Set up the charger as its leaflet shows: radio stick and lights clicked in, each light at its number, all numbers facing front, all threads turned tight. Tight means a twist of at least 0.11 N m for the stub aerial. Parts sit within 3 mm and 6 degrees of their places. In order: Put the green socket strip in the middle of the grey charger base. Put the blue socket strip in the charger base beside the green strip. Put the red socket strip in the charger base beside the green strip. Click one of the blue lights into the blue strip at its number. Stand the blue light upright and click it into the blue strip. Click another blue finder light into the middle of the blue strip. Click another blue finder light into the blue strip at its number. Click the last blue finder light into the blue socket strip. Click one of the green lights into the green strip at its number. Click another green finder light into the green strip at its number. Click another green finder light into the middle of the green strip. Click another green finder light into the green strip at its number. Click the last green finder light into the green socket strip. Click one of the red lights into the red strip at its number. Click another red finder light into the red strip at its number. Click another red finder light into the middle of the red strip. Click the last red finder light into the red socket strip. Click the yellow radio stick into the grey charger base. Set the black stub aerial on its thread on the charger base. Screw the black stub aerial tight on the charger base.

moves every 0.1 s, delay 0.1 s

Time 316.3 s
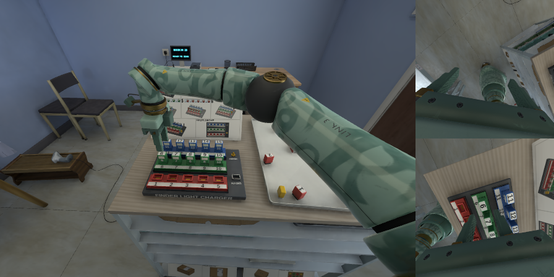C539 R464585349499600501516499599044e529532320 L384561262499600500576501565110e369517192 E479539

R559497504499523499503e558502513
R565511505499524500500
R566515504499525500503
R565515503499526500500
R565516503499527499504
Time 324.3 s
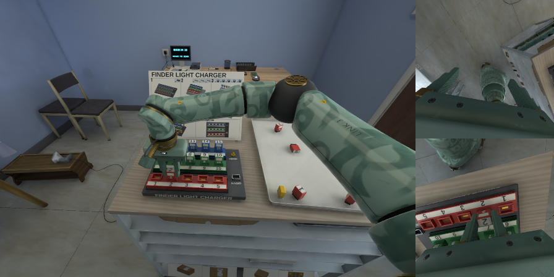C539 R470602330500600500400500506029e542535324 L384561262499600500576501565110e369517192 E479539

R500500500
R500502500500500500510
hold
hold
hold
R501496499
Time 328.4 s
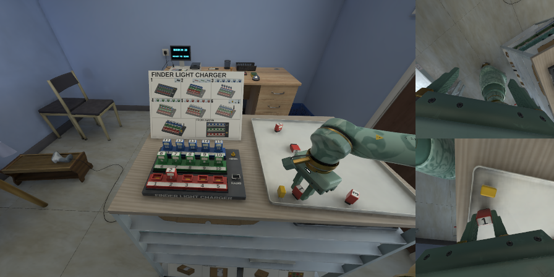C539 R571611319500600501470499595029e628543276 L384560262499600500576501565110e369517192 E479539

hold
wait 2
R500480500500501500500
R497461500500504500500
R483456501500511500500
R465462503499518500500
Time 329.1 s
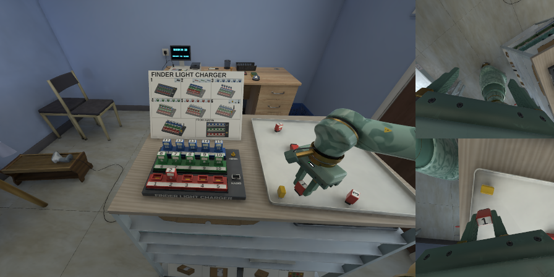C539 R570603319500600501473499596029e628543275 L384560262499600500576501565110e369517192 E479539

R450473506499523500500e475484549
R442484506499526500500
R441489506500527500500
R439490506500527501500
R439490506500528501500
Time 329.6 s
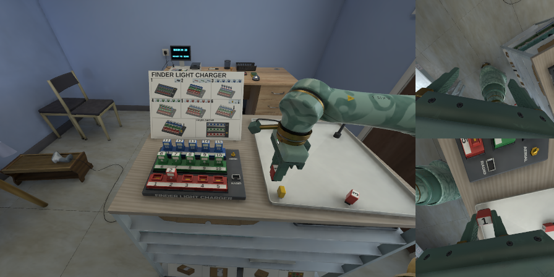C539 R544590322501600500515500599029e613536299 L384561262499600499576501565110e369517192 E479539

R439490506500529501500
R438490506500530501500
R438490506501530501500
R438490507501530500500
R439490507500530501500
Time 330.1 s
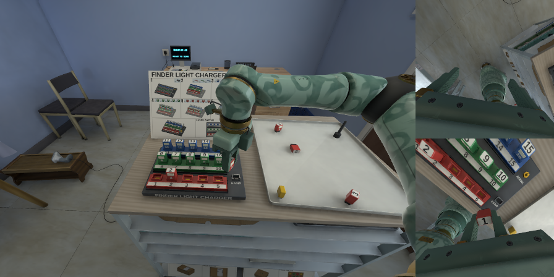C539 R511585325501600500565500576029e583533319 L384561262499600499576501565110e369517192 E479539

R439490506500530501500
R439490506501529501500
R439490506501528501500
R439492506501527501500
R443503506501525501500
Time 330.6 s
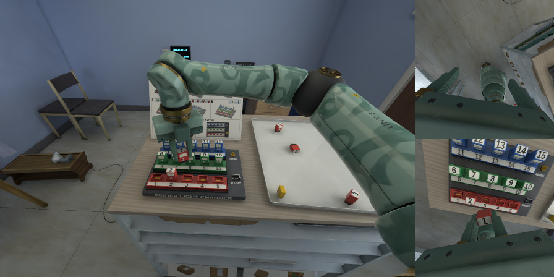C539 R478580329501600499595500531029e550531324 L384561262499600499576501565110e369517192 E479539

R451516506501523501500
R472526504501517501500
R490529502501511501500
R499519500
hold
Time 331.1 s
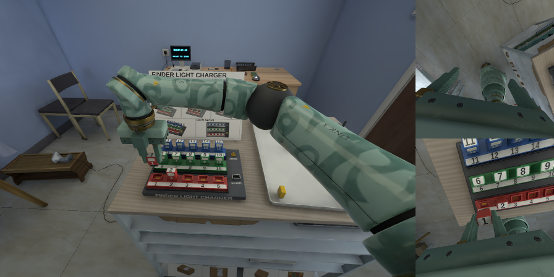C539 R458589331500600500600500496029e530538321 L384561262499600499576501565110e369517192 E479539

R500500500500501500500
hold
R501499500500500500500
R501501499
R500509498
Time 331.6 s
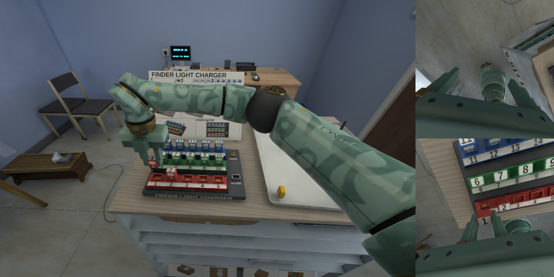C539 R458591331500600500600500494029e530539321 L384561262499600500576501565110e369517192 E479539

R499517497
R499520498
R500519499
R501515500
R501511500
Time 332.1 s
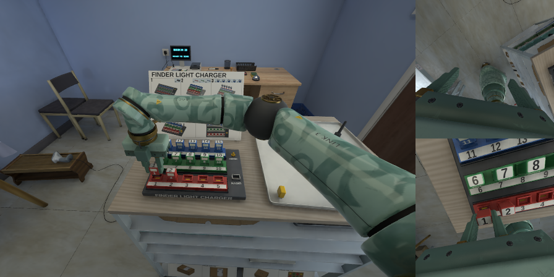C539 R458599330500600500600500494029e530544321 L384561262499600500576501565110e369517192 E479539

R500510499
R500511499
hold
R501506500
hold
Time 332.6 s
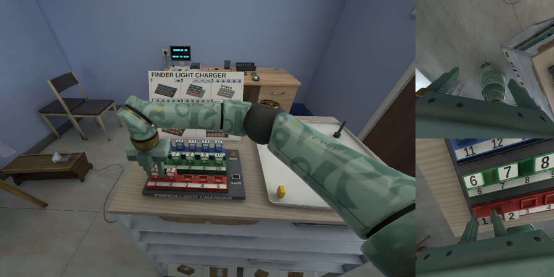C539 R458603331500600500600500494029e530546321 L384561262499600500576501565110e369517192 E479539

hold
R500501500
R500497499
R500496499
hold
hold
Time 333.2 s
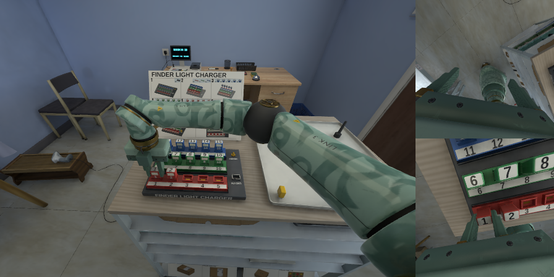C539 R458602330500600500600500494029e530546321 L384561262499600499576501565110e369517192 E479539

R501499500
hold
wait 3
R500501500
R500502500500500500510
hold
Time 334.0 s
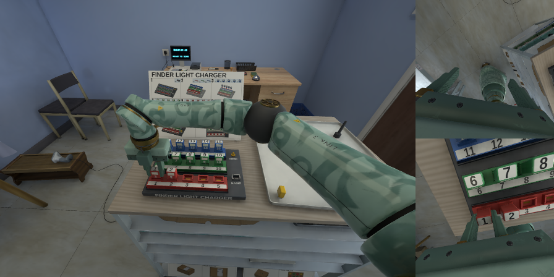C539 R458602331500600500600500494029e530546321 L384561262499600500576501565110e369517192 E479539

hold
hold
R500497499
R500480499
R503461499
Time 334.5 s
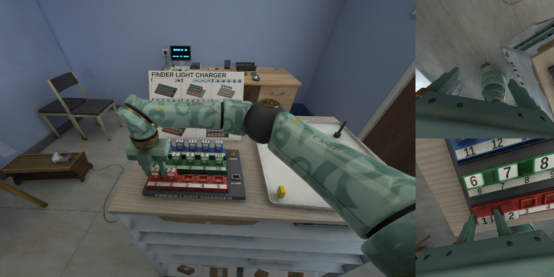C539 R458602330500600500600500494039e530546321 L384561262499600500576501565110e369517192 E479539

R516456497500497500500
R532464496500493500503
R548481495500491500500
R559498494500491499500
R563506493499491499500
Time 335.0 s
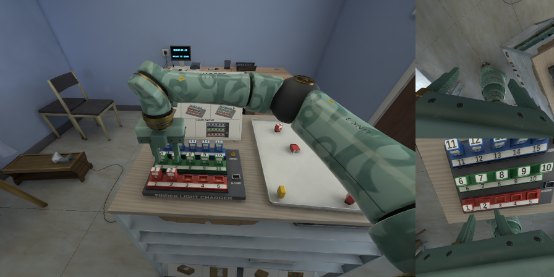C539 R474585329499600501600501504042e543535324 L384561262499600500576501565110e369517192 E479539

R563508493499491499500
R563508493499490499500
R564508493499489499503
R565507492499489499500
R564507492500489499500
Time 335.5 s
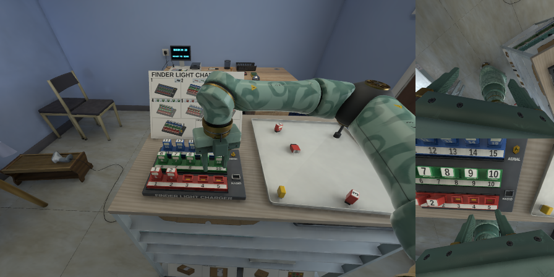C539 R507589325500600500597500523045e577537322 L384561262499600500576501565110e369517192 E479539

R563508493500489499500
R563508493499489499500
R564508493499489500500
R563507493500489500503
R563507493500489499500
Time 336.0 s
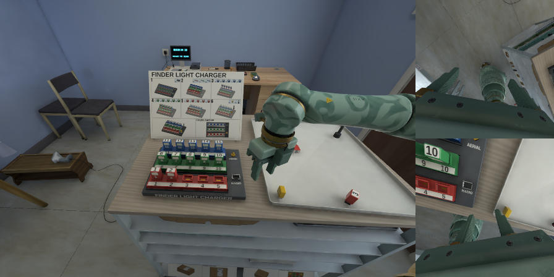C539 R541593321499600500591501542045e609538303 L384561262499600500576501565110e369517192 E479539

R564507493500489499503
R563508493500490499500
R564508492500490499500
R563507493500490499500
R564507493500491499500
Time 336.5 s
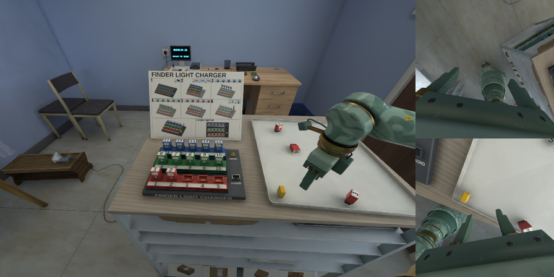C539 R575596317499600500580501559049e629542272 L384561262499600500576501565110e369517192 E479539

R564508494500491499500e509502451
R562507494500492499500e505501457
R552506494501494499500e502499467
R539504495501496499500e500498479
R522502498500498499500
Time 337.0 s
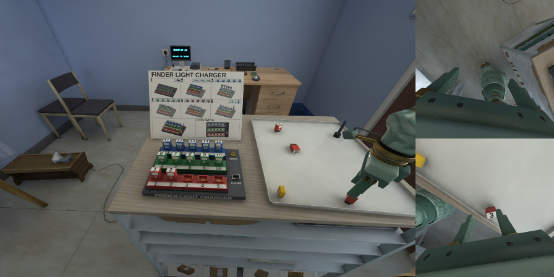C539 R606600314499600500571500570049e634543247 L384561262499600500576501565110e369517192 E479539

hold
R502500500
hold
R500501499500500500504
R499508501
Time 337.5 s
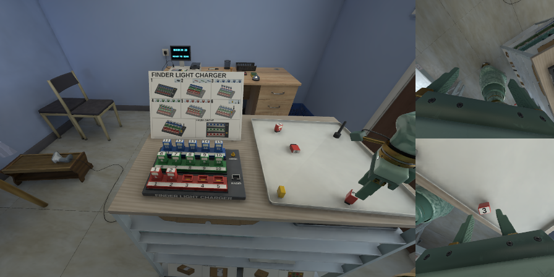C539 R609600313500600500570500571050e634542245 L384561262499600500576501565110e369517192 E479539

R499517502500500500503
R499522501
R500522500
R500515499
R500507499501500500460
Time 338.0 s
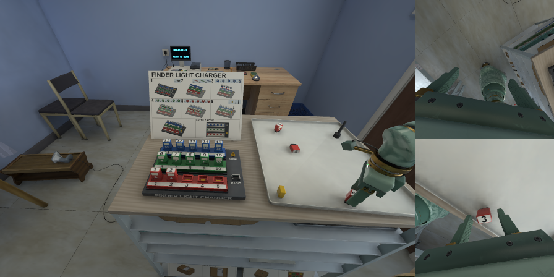C539 R609610314500600500570500571056e634543246 L384561262499600500576501565110e369517192 E479539

R500502500500500500460
R500500500500500500460
R500500500500500500490
R500500499500500500490
R500500499500500500490
hold
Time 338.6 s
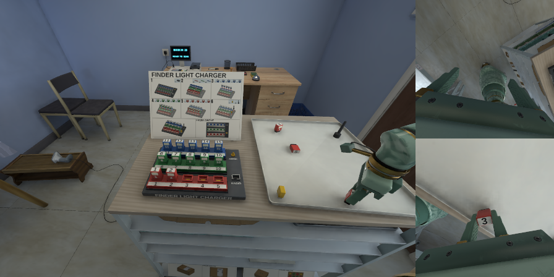C539 R609611314500600500570500571029e634543247 L384561262499600500576501565110e369517192 E479539

hold
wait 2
R491483501500501500500e500501502
R478468502500502500500e500499507
R459472504500505500500e499499521
R443484506499509500500e497502538
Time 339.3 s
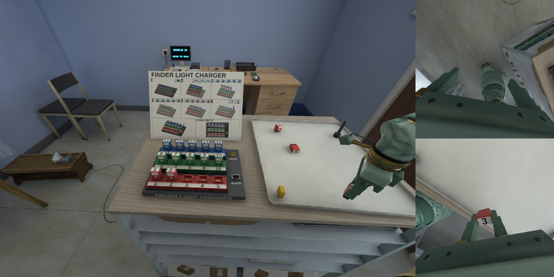C539 R602603315500600501572500569029e634543248 L384561262499600500576501565110e369517192 E479539

R436491507499512500500e493502549
R436493507499513500500
R435494506500513500500
R435493507500513501500
R435493507500514501500
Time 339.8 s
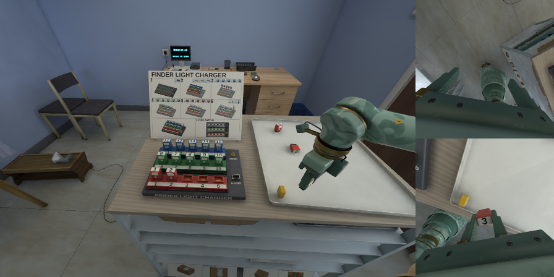C539 R568598319501600500586499551029e629542274 L384561262499600499576501565110e369517192 E479539

R434494507500514501500
R434494507500514501500e453492557
R434494507500515501500e448493552
R435493507500515501500e445495545
R435493507500514501500
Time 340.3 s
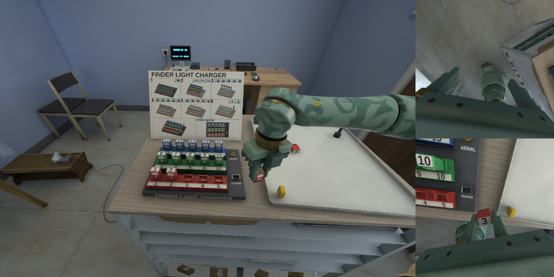C539 R533595323501600500597499526029e607538306 L384560262499600499576501565110e369517192 E479539

R435494507500513501500
R434494507500513501500
R435494507501513501500
R436494507501511501500
R446494506500508501500
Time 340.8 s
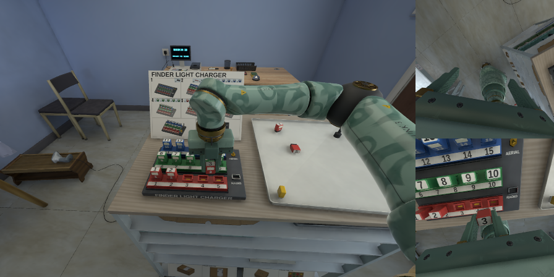C539 R498592327501600500600499501029e573537323 L384560262499600499576501565110e369517192 E479539

R460496504500506501500
R478498502
hold
hold
hold
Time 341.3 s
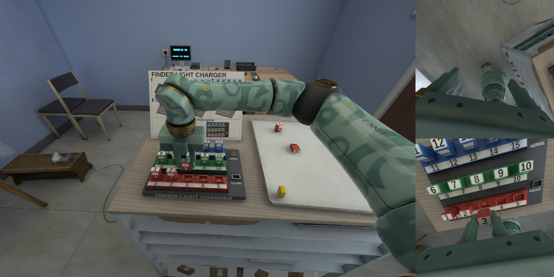C539 R483591329500600500600500494029e556537325 L384560262499600500576501565110e369517192 E479539

R500509501
R500518502500501500500
R500521501
R500519500
R500515500
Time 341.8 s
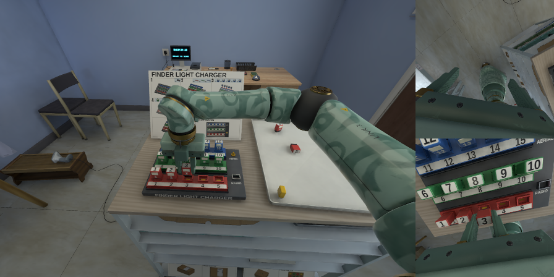C539 R483598329500600500600500494029e556541325 L384560262499600500576501565110e369517192 E479539

R500510500
R501509499
R501511500
hold
R500506500
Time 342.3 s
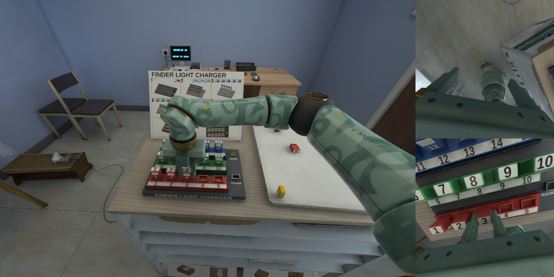C539 R483603330500600500600500494029e556544325 L384561262499600500576501565110e369517193 E479539

hold
hold
R501501500
R501497500
R501496500
hold
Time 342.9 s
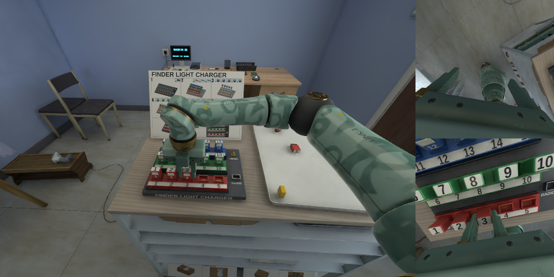C539 R483602329500600499600500494029e556544325 L384560262499600499576501565110e369517192 E479539

hold
R500498499
hold
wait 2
R500501500
R500502500500500500510
